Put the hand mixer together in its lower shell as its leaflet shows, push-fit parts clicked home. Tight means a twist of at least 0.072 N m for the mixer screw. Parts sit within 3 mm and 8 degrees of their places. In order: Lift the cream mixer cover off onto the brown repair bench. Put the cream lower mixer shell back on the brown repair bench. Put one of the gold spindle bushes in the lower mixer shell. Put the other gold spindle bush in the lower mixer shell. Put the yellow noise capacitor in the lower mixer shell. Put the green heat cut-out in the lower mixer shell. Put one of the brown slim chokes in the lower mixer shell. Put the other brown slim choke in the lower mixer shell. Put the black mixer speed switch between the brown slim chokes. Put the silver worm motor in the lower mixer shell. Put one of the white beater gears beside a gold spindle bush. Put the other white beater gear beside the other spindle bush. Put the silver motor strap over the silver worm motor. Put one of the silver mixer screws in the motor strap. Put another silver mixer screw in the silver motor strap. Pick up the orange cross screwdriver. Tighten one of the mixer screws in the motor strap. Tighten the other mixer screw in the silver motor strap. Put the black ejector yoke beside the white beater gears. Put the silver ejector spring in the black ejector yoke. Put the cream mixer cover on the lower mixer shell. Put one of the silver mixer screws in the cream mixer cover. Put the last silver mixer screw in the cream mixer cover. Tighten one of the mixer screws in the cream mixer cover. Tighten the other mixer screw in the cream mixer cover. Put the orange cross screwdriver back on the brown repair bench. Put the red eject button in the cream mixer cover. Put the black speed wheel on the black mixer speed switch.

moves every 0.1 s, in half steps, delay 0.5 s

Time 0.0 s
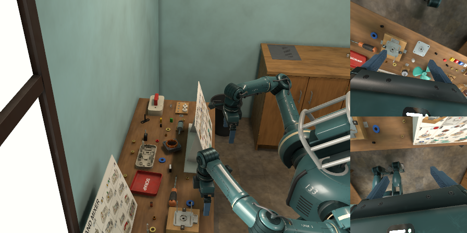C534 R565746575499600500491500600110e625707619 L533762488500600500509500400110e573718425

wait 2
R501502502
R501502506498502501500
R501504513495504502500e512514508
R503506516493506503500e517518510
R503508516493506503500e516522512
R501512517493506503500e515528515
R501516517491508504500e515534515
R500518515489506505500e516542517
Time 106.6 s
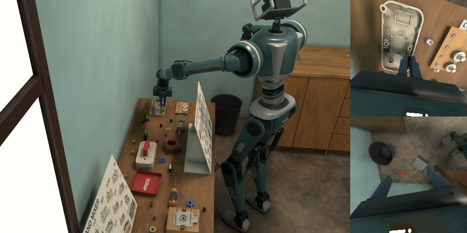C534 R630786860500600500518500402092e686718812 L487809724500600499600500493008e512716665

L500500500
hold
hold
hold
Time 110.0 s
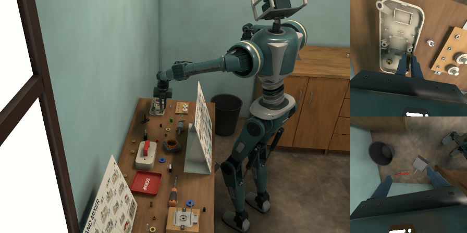C534 R630786860500600500518500402092e686718812 L487811724500600499600500493013e512717666

L527490438500438500500
L528506440500430500500
L528514444501428497500
L525516448501428497500
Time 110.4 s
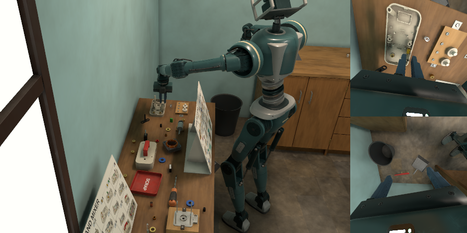C534 R630786860500600499518500402092e686718812 L488799723500600500600500497016e511712662

L523518448500430500500
L524522450500436500500e509496461
L519526459499446498500
L515528469499458498500
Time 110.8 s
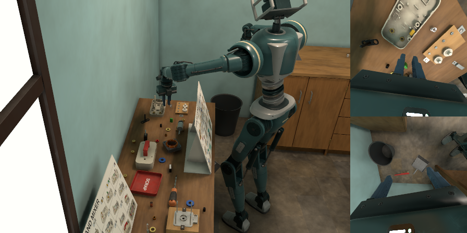C534 R630786860500600499518500402092e686718812 L494798710500600500590500544019e511708648

L509526481500472500500
L505520491500484500500
L501514497500492500500
L500508500500496500500
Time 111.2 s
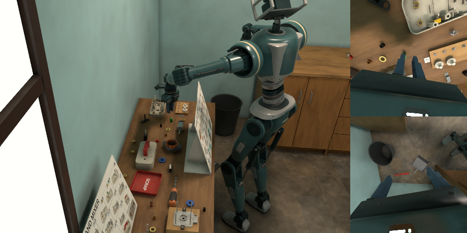C534 R630786860500600499518500402092e686718812 L499802699500600501557499582019e513708637

hold
hold
L500500500
hold
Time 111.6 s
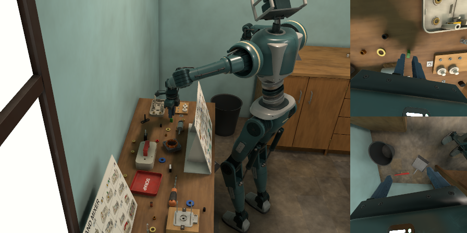C534 R630786860500600500518500402092e686718812 L501807695500600501540499592019e514710635

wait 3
L500508500498498501500
L499516498
L500516500
L500512500
L500508500
L500506500499498498481
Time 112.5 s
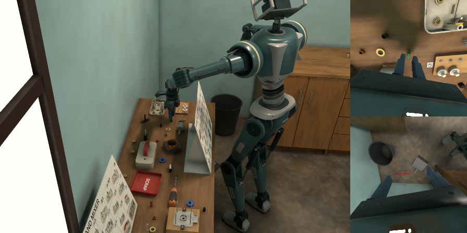C534 R630786860500600500518500402092e686718812 L501808695500600501539499592019e514710635

hold
L500500500500500500500
hold
hold
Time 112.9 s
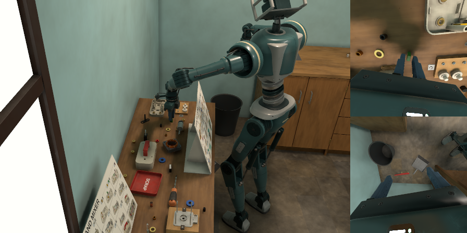C534 R630786860500600500518500402092e686718812 L501811695500600500538500592019e514711637

hold
L500486500
L500468500
L498450501500498500500
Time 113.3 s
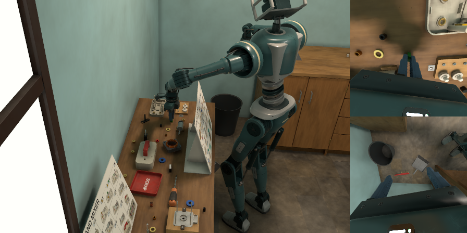C534 R630786860500600500518500402092e686718812 L501812695501600500537500593008e514712637

L496440502500492500500
L483444516500472500500
L471458533500450500500
L463476540497438499500e487492536
L461488541497434499500
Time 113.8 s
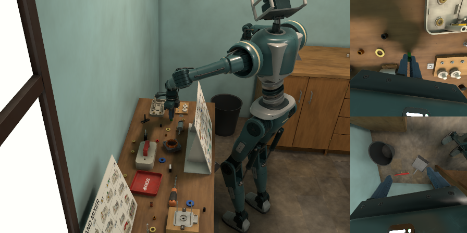C534 R630786860500600499518500402092e686718812 L501808695500600500537500593008e514710636

L464494538500434500500
L467498534501434502500
L467500534501434502500
L467500534500434500500
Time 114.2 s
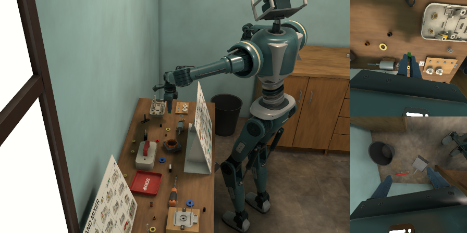C534 R630786860500600500518500402092e686718812 L497797699500600500517500599008e514707635

L469500533500434500500
L469502533500434500500
L466504537500434500500
L464506538500436500500
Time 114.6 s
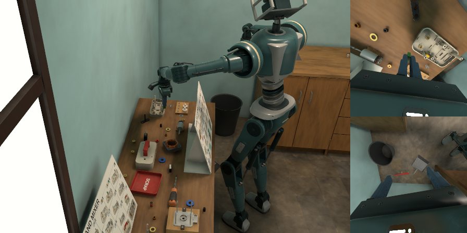C534 R630786860500600500518500402092e686718812 L489795707500600500466500594008e512708644

L464510538500438500500
L466516537499442503500
L473528529499452503500
L482538519500466500500
